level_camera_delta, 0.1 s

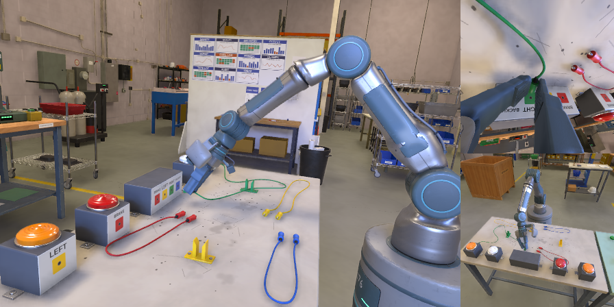R -107 333 933, -52 85 -13, -22 -29 -93, 13. Base. Camera 384, 2 22 98, 100 -7 0

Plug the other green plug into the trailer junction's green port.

R493514492499500501487 B500500500
